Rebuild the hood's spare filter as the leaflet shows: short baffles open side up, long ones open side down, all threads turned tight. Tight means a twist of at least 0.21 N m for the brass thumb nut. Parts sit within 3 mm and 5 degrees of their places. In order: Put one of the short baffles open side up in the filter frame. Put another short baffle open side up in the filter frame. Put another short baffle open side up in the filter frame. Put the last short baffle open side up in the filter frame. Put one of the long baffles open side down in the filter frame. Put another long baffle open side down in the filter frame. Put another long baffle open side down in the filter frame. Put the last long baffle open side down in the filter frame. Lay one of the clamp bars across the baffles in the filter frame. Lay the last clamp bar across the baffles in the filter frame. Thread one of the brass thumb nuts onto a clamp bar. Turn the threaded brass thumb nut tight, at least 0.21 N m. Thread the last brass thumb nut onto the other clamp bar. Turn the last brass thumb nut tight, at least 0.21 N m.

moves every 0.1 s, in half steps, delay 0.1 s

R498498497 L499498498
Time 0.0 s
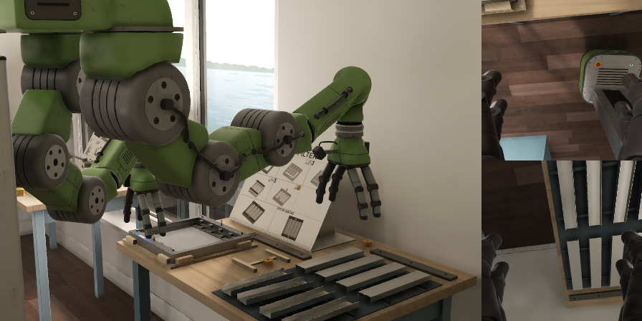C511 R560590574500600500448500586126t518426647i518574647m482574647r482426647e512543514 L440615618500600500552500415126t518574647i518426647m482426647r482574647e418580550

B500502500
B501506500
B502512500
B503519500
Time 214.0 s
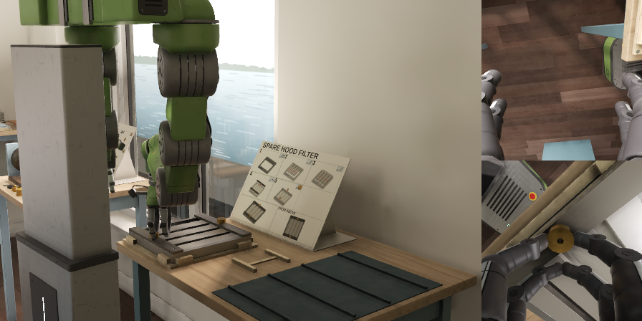C511 R441642682500600500505500600021t517481647i518518646m482505642r482495642e463588608 L384619739500600500549500413126t518574647i518426647m482426647r482574647e402578666

R500498491500536500500i498470486
R500498491500536500500i498470486r500516491
R499498494500524500500i498470485
R495498498501510502500i498470485
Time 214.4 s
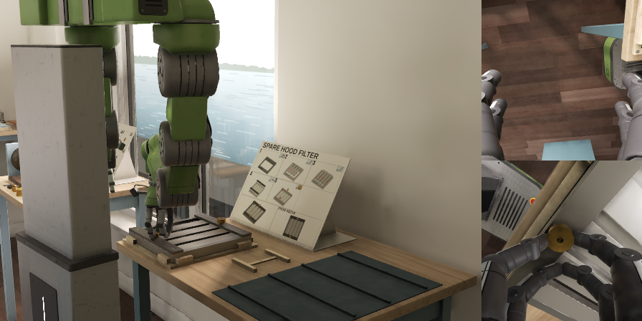C511 R442642680500600500528500596020t518481646i518517646m482505642r482495642e463589607 L384619738500600500549500413126t518574647i518426647m482426647r482574647e402578667

Rt501520491i498471485m500484491
Ri497472486
Rt501516494i498478491m500488494r500512494
R495498498t500505498i499492497m500496498r500504498
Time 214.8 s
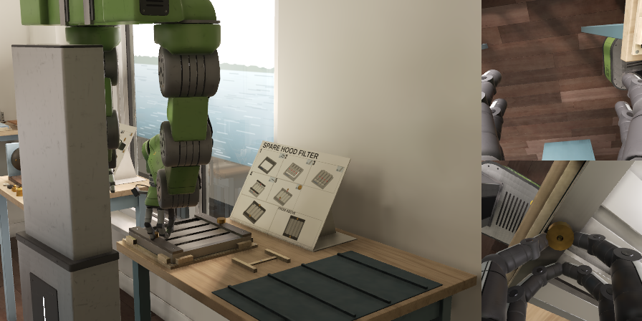C511 R442642680500600500530500595020t518481646i518517646m482505642r482495642e463589607 L384619738500600500549500413126t518574647i518426647m482426647r482574647e402578667

Rt500499500i500501500m500501500r500499500
Rt500499500i500501500m500501500r500499500
Rt500498500i500501500m500501500r500498500
R496496497t501498500i500502500m500502500r500498500
R499494498t501495500i500505500m500508501r500492501
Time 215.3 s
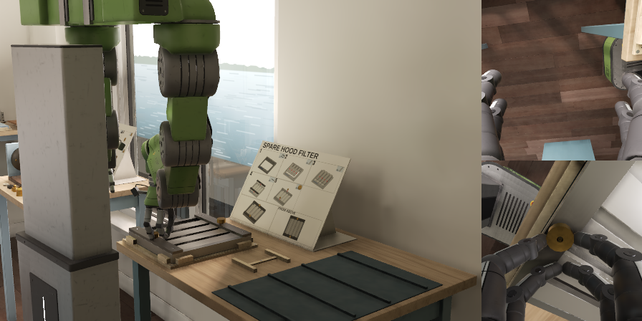C511 R441642680500600500530500595026t517478647i518520647m482507643r482492643e463589607 L384619739500600500549500413126t518574647i518426647m482426647r482574647e402578667

R499492498t501489500i500512500m500518503r500482503
R501486497t500485500i500516500m500524503r500476503
R501466497t500483500i500518500m500526503r500474503
R503446496t500483500i500518500m500525501r500476501
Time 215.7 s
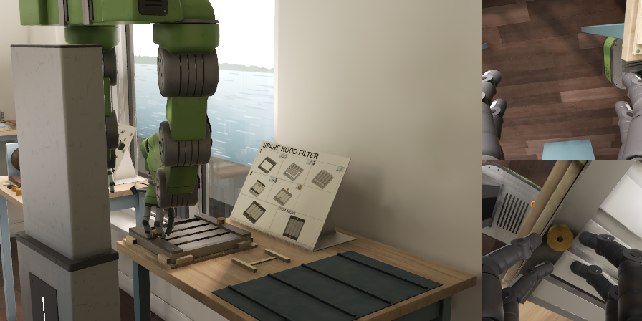C511 R441640681500600500530500595051t518465647i518532647m482526646r482474646e463588607 L384619739500600500549500413126t518574647i518426647m482426647r482574647e402578667

R512432489i500513500m500518501r500482501
R528428480t500494500m500511500r500489500
R550440470
R569458459
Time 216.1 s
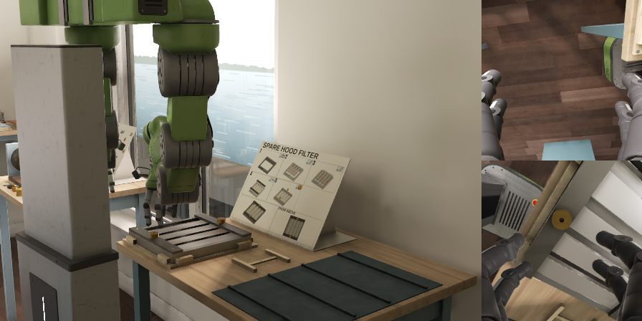C511 R445625678499600501530499595079t518452647i518547647m482546647r482454647e465586605 L384619739500600500549500413126t518574647i518426647m482426647r482574647e402578667

R578468454
R579472454i500501500
R579474454
R576476455
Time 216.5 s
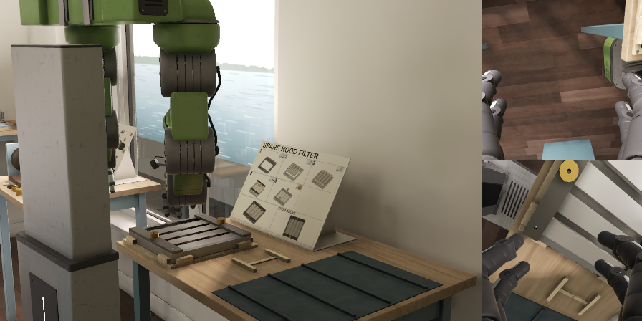C511 R462618669499600501530499595080t518452647i518548647m482547647r482453647e472584596 L384619738500600500549500413126t518574647i518426647m482426647r482574647e402578667

R562480463
R544486473
R523494485
R508498493
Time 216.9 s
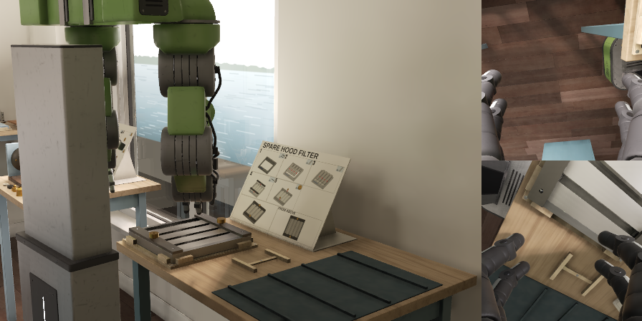C511 R473615663499600501530500595080t518452647i518548647m482547647r482453647e474580590 L384619738500600500549500413126t518574647i518426647m482426647r482574647e402578667

hold
hold
hold
hold
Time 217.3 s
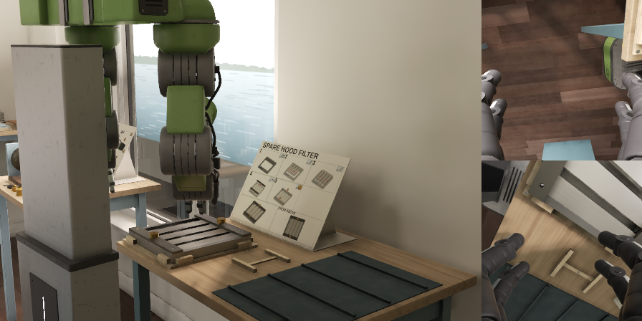C511 R474615662500600500530500595080t518452647i518548647m482547647r482453647e474580590 L384619739500600500549500413126t518574647i518426647m482426647r482574647e402578667

hold
hold
hold
hold
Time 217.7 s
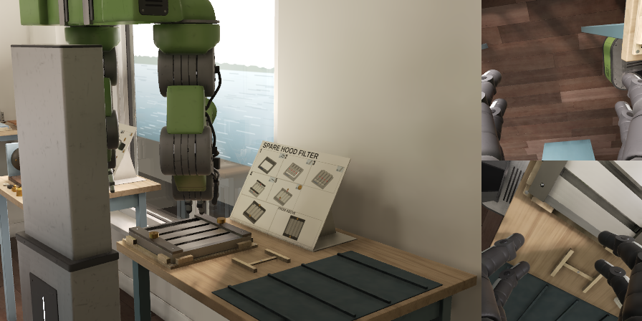C511 R474615662500600500530500595080t518452647i518548647m482547647r482453647e474580590 L384619738500600500549500413126t518574647i518426647m482426647r482574647e402578667

hold
hold
hold
hold
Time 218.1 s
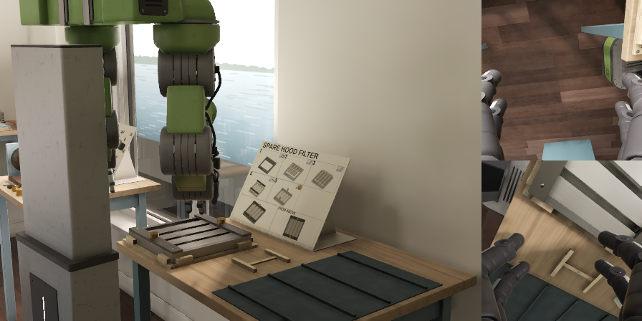C511 R474615662500600500530500595080t518452647i518548647m482547647r482453647e474580590 L384619739500600500549500413126t518574647i518426647m482426647r482574647e402578667

done
